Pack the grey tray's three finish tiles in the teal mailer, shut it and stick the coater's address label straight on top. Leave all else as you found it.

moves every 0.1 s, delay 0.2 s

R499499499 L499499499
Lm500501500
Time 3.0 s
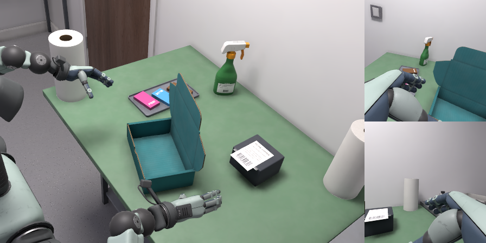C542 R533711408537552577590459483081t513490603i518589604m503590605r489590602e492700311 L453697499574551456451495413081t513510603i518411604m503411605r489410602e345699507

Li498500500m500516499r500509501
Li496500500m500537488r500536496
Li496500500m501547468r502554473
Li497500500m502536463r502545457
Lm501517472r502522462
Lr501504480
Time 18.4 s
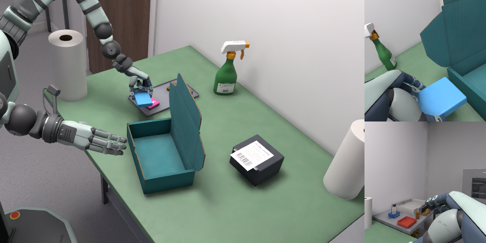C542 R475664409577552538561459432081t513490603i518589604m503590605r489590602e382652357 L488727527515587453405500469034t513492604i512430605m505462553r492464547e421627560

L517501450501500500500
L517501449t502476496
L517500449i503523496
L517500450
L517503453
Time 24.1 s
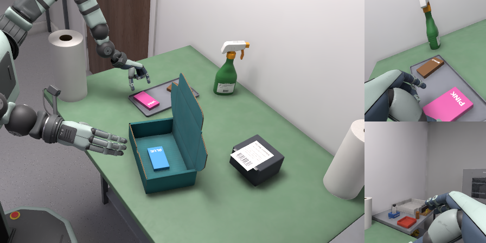C542 R475664409577552538561460432081t513490603i518589604m503590605r489590602e383652357 L482736564536587466432500427047t513501605i513420605m505463563r492467556e419632571

hold
hold
hold
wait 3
L502505497
L505512494500501500500
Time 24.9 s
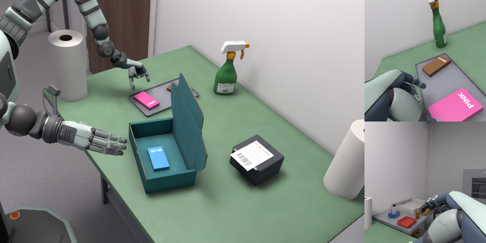C542 R475664409577552538561460432081t513490603i518589604m503590605r489590602e382652357 L482737565536587467433500426047t513501605i513420605m505463563r492467556e419632571

L509519491
L512522490500502500500
L510520491
L507516493t500499500i500501500
L504511496t500496500i500504500
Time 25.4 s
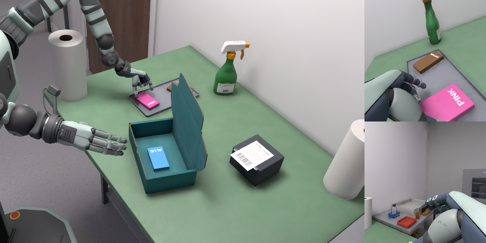C542 R475664409577552538561460432081t513490603i518589604m503590605r489590602e383652357 L488746560535587466431500428047t513501605i513420605m505463563r492467556e427640568

L503508498t500491501i500509501m500500499r500499499
L503506500t499500500i500500499r500499500
L503505503t500501500i500499500
L501505503t500489500i500510500m500500499r500500499
L500505502t501476498i501524498m500500497r500500497
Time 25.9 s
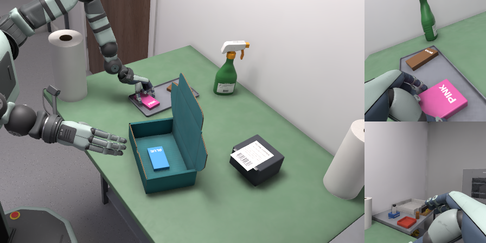C542 R475664409577552538561460432081t513490603i518589604m503590605r489590602e382652357 L490752559535587466431500428042t513498605i513424605m505463562r492466555e431645566

Lt501474497i502525497
L498502500t500505499i500495499m500500502r500500501
Lt500499500i500504500m500500503
Lt501483498i501519498m500500501r500500501
Lt502467493i503532493m500500497r500500498
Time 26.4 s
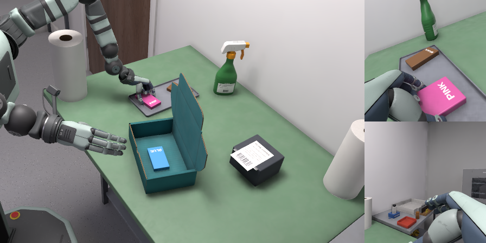C542 R474664409577552538561460432081t513490603i518589604m503590605r489590602e382652357 L490752560536587466431500428036t513494605i513428605m505464562r492466554e431646567

Lt502463491i503536490m500500497
Lt503463489i504538488m500500497r500500498
Lt502464490i503537489m500500497r500500498
Lt503468492i506532492r500500498
Lt501477496i504524496m500500497r500500498
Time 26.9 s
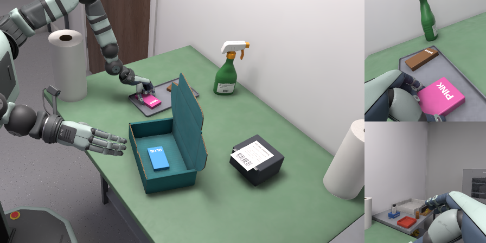C542 R475664409577552538561460432081t513490603i518589604m503590605r489590602e383652357 L491752559536587466431501428032t513491605i510430605m505463557r492466552e431646566

Lt500484498i503518498r500500498
L498500500t500489499i501513499m500500498r500500498
L498493500t500489499i501512499m500500498r500499498
L498484499500501500500t501487499i501514499r500499498
L498475495500504500500t502480497i502520497m500499499
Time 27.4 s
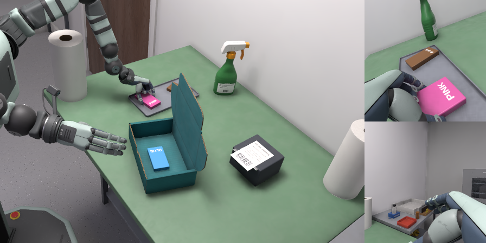C542 R475664409577552538561460432081t513490603i518589604m503590605r489590602e383652357 L490751560535587466431500428034t512493605i513429605m505463554r492466549e431645567

L497471488500507500500t503470494i503529493m500499499r500499499
L496471480500511499500t503468493i503532492
L495473473500515500500
L494476470499518500500t503470494i503529493
L494478469499519500500t502473495i503527495
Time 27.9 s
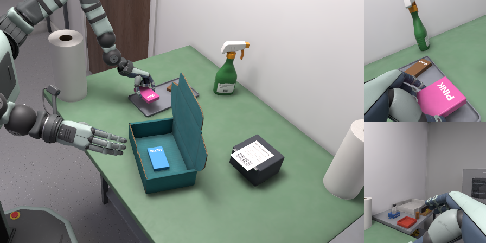C542 R475664409577551538561459432081t513490603i518589604m503590605r489590602e382652357 L488736549528587460418500443033t512492605i512430605m505462553r492464547e424634566

L495480470500518500500t502476496i503524496
L495481472500516500500t501479497i502521497
L496485480500512500500t501481498i502519498
L497491488499507500500t501482498i502518498
L498496495499503500500
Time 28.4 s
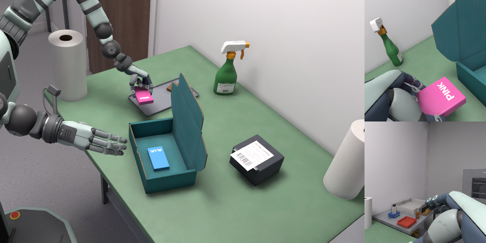C542 R475664409577552538561460432081t513490603i518589604m503590605r489590602e382652357 L486727535515587454405500468034t512492605i512430605m505462553r492464547e419627565

Lt501479497i502521497
Lt502476496i503524496
Lt502472495i503527495
Lt502473495
hold
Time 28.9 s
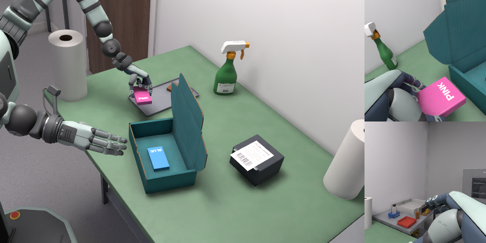C542 R475664409577552538561460432081t513490603i518589604m503590605r489590602e382652357 L486727534515587453405500470033t512492604i513430605m505462553r492464547e418627565

L499499499t502474496i503526495
L500499496
L503500489t502475496i502525495
L508500478t502476496i501524495
L512500467
L516500458501500500500t502477496i502523496
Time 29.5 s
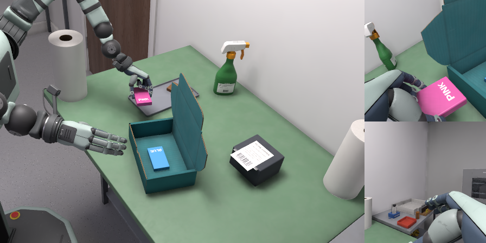C542 R475664409577552538561459432081t513490603i518589604m503590605r489590602e382652357 L487727531515587453405500470033t512492605i513430605m505462553r492464547e421627560

L517500454t502478497i502522497
L518500452i502521497
L518501452t502479497
L517501453t502478497
L517501454
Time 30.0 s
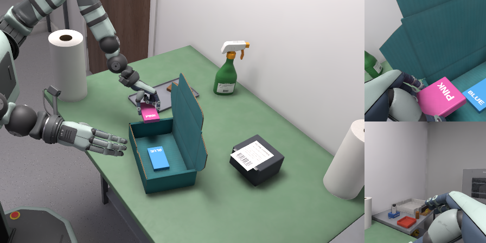C542 R475664409577552538561460432081t513490603i518589604m503590605r489590602e382652357 L496728506515587453405500470034t512492605i512430605m505462553r492464547e430629539

L517502455
L515508462t502477496i502522496
L510518474
L506526487
L503530496
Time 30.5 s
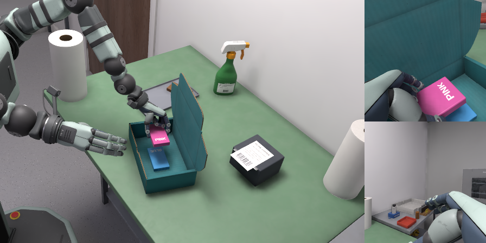C542 R475664409577552538561460432081t513490603i518589604m503590605r489590602e382652357 L505731482515587453405500470033t512492604i512430605m505462553r492464547e435638523

L501528500t501478497i503522497
L499523501
L499516501t501480497i503521497
L499511501
L499507501t501490499i501511499
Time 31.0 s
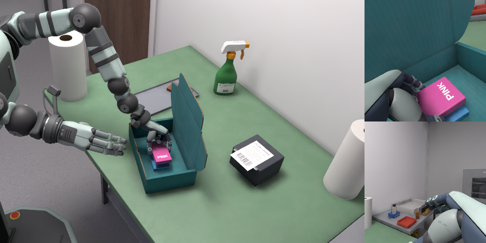C542 R475664409577552538561460432081t513490603i518589604m503590605r489590602e382652357 L506746479515587453405500469034t512492604i512430605m505462553r492464547e440650520

L499503501t501500500i499500500
Lt500501500i499499500
hold
Li500499500
Lt500501500
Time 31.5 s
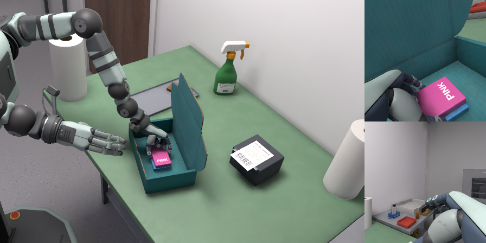C542 R475664409577551538561460432081t513490603i518589604m503590605r489590602e383652357 L507749479515587453405500469037t513494604i512428605m505462553r492464547e441652519

Lt500504500i501495500
Lt500508500i501492500m500501504r500502503
Lt500508500i501492500m500500505r500502506
Lt500505500m500500505
Lm500500505r500501506
Lm500500504r500500506
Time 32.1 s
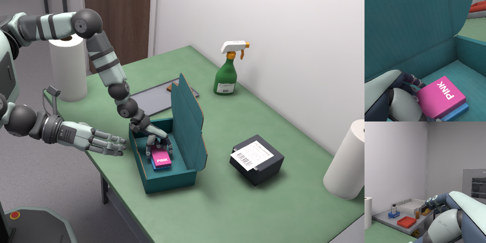C542 R475664409577552538561460432081t513490603i518589604m503590605r489590602e383652357 L507749479515587453405500469049t512502604i513419605m505463557r492466551e441651519

Lm500501503r500500506
Lt500499500m500500502r500499505
L499501502r500498504
Lr500498502
hold
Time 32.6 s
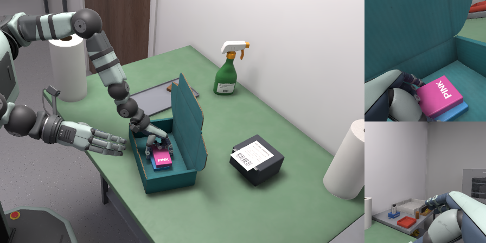C542 R475664409577551538561460432081t513490603i518589604m503590605r489590602e383652357 L507749479515587453405500469049t513503604i513418605m505463562r492467558e441651519

Lr500499500
L499498502r500501500
L499491502r500500499
L498478502r500500498
L497463503r500500497
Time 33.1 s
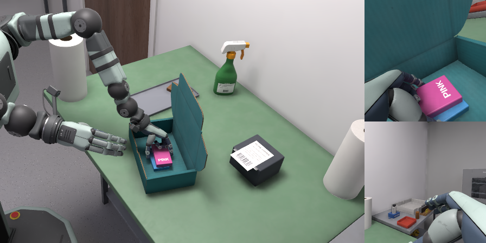C542 R475664409577552538561460432081t513490603i518589604m503590605r489590602e383652357 L507747479515587453405500469049t513502604i513418605m505463562r492466559e440650520

L494456508
L489462522
L485474537
L483487547
L482495550
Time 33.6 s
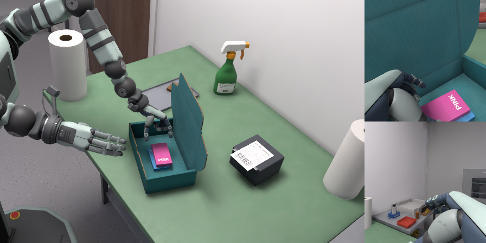C542 R474664409577551538561460432081t513490603i518589604m503590605r489590602e382652357 L502728491515587453405500469049t513502604i513418605m505463562r492466556e433634529

L481498551
L480498550
L481498550
L483498550
L486499552499499500500
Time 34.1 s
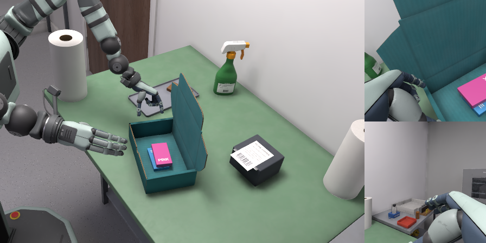C542 R475664409577552538561460432081t513490603i518589604m503590605r489590602e382652357 L494727516515587453405500469049t513502604i513418605m505463562r492466556e427628550

L492500553499497500500t500499500i500502500
L501501553500495500500
L508502552500493500500
L515502550500491500500
L519503548500490500500
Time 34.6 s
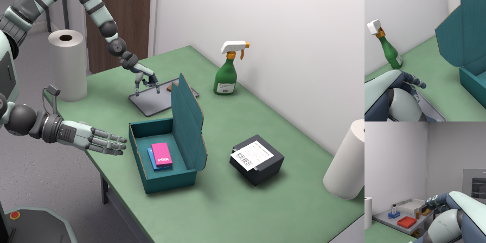C542 R475664409577552538561459432081t513490603i518589604m503590605r489590602e382652357 L493728548519587454408500461047t513501604i513420605m505463562r492466556e419630568

L521504548501489500500
L521505548501488500500
L521507546500485500500
L520508540500483499500
L518508530501482499500
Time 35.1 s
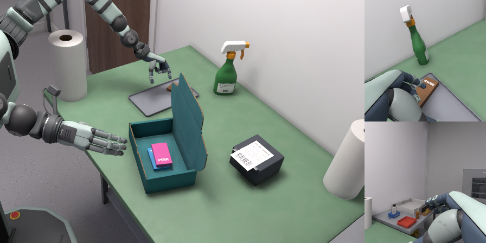C542 R475664409577552538561460432081t513490603i518589604m503590605r489590602e382652357 L505731571528587459418499443047t513501604i513420605m505463562r492466556e422638573

L516509521501482500500
L514509514500483500500
L510508511500485500500
L506505508501489500500
L503503504501493500500
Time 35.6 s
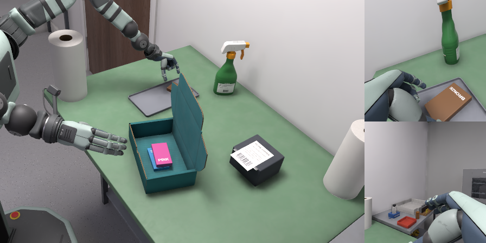C542 R475664409577552538561460432081t513490603i518589604m503590605r489590602e382652357 L514736583540587470440500420047t513501604i513420605m505463562r492466556e429645569

L501501501
hold
hold
L502505498
L505512496
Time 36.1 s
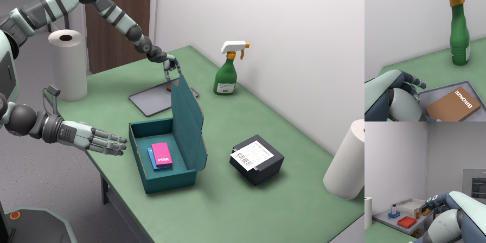C542 R475664409577552538561459432081t513490603i518589604m503590605r489590602e382652357 L516737584541587473445500416047t513501604i513420605m505463562r492466556e431647568

L509520493
L511523491
L510521491
L507516494t500498500i500502500
L504511495t500497500i500503500
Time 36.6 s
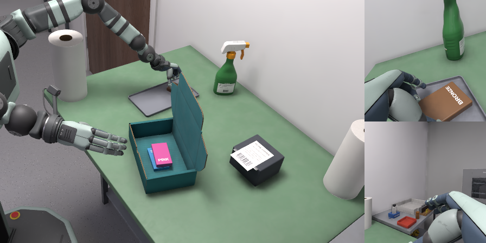C542 R475664409577552538561460432081t513490603i518589604m503590605r489590602e382652357 L521748580541587473445500416047t513501604i513421605m505463562r492466556e436656564

L502508496t500486501i500513501m500500499r500500498
L499506496t500497500i500502500m500501500r500500499
L497504496t500492500i500508500m500500499r500500499
L497505497t500504499i500497499m500500501r500500501
L498505499i500497500
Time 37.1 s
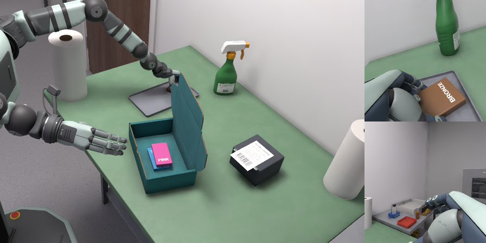C542 R475664409577552538561460432081t513490603i518589604m503590605r489590602e382652357 L522752578541587473445500416035t513493605i513427606m505463562r492466555e438660562

L498505500i500496500
Lt499503500i499496500
L499504501
Lt499497500i499500499
Lt499494500i499504500
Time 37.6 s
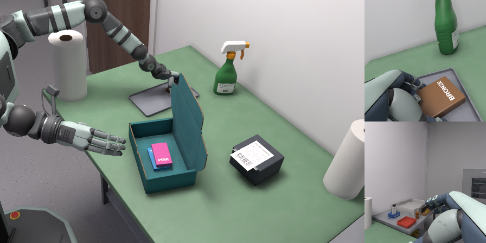C542 R474664409577551538561460432081t513490603i518589604m503590605r489590602e382652357 L522752577542587474445501416041t513497604i513425606m505463563r492466556e439661562

hold
Li499507500
Lt499495500i500506500
hold
Li500506500
Lt499488500i500514500m500500499r500500499
Lt501474496i502528496m500500497r500500497
Lt502462491i504538490
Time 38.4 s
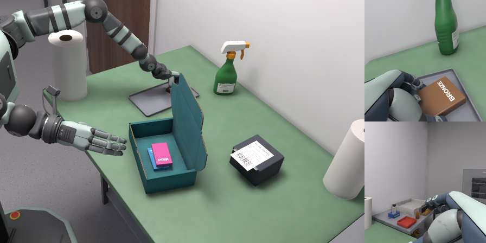C542 R474664409577551538561460432081t513490603i518589604m503590605r489590602e383652357 L522752578542587474445501416034t514492604i513428605m505463562r492466555e439661562

Lt502463490m500500497
Li501537489m500500497r500500498
Lt500465491i495534490r500500498
Lt501466491i496533490m500500497r500500498
Lt503471494i501529494r500500498
L497503501t503480497i501520497m500500497r500500498
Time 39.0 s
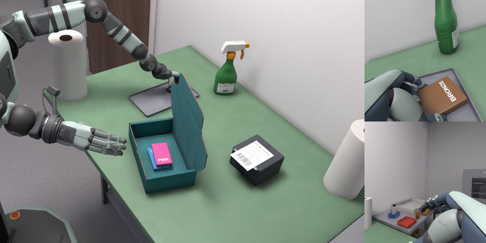C542 R475664409577551538561460432081t513490603i518589604m503590605r489590602e382652357 L522752577542587473445500417032t513491605i513430605m505463558r491466551e439661562

L497497501t502489499i500511499r500499498
L497488501t501490499i500510499m500500498r500499498
L496478499500502500500t501489499i501511499m500500498r500499498
L493471496500505500500t501484498i501516498m500499498
L487470493499509500500t501476496i502524496m500499499r500499499
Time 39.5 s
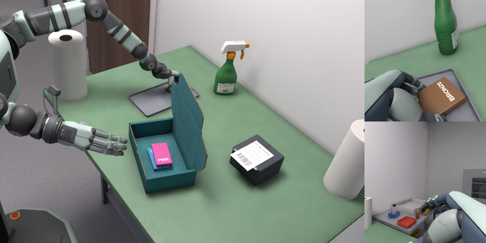C542 R475664409577552538561460432081t513490603i518589604m503590605r489590602e382652357 L522749577541587473445500417034t514492605i512429605m506463554r491465549e437657562

L483473489499513499500t502472495i503528495
L481476486500516499500i504527495
L480479482500517500500t501473495i503526495
L477482476500517500500t501474496i502524496
L474484470500516500500t501475496
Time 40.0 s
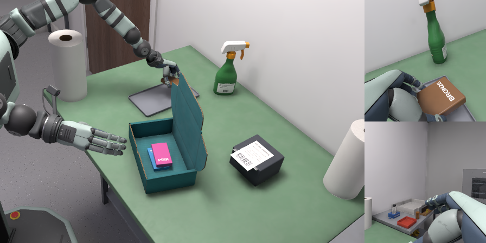C542 R475664409577552538561459432081t513490603i518589604m503590605r489590602e382652357 L513735570533587463425500433033t514492605i513430605m505462553r491464547e428642568

L473487464499515500500t502477496i503522496
L472490460499514500500t501478497i503521497
L472492459500512500500
L474494460500511500500t501479497i502520497
L476495463500510500500
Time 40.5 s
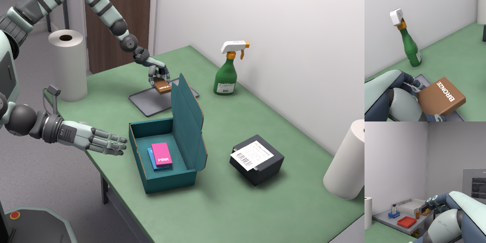C542 R475664409577552538561460432081t513490603i518589604m503590605r489590602e382652357 L499729553523587456411500454034t513492605i512430605m505462553r491464547e421632568

L478495467500509500500
L483496476500507500500t501478497i502521497
L489497486499504500500
L495499494
L498499499
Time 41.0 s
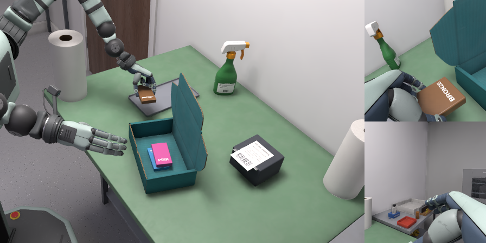C542 R475664409577552538561460432081t513490603i518589604m503590605r489590602e382652357 L488727535515587453405500469034t513492605i512430605m505462553r491464547e419628565

hold
hold
L500499497
L502499492
L506500481
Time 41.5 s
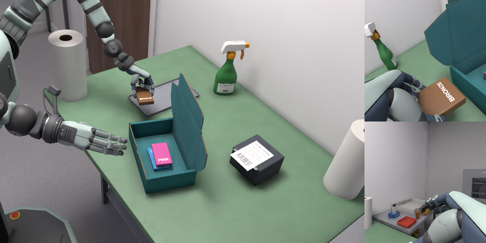C542 R475664409577552538561460432081t513490603i518589604m503590605r489590602e382652357 L488727534515587453405500470034t513492605i512430605m505462553r491464547e420628564

L510500469
L514500458501500500500
L516500451
L517500449
L516500450
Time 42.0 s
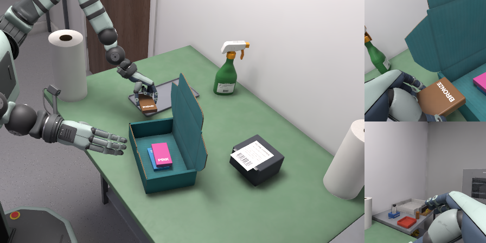C542 R475664409577552538561460432081t513490603i518589604m503590605r489590602e382652357 L493728518515587453405500470034t513492605i512430605m505462553r491464547e427628549

L516500450500500500500
L517501451
L516504454
L514509460
L510519474
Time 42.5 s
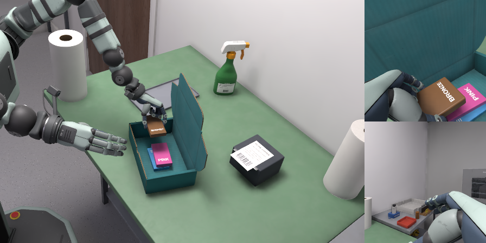C542 R475664409577552538561460432081t513490603i518589604m503590605r489590602e382652357 L502729490515587453405500470034t513492605i512430605m505462553r491464547e433634528

L505527488
L502527498
L501522501
L499515501
L498510500t500483498i502516498
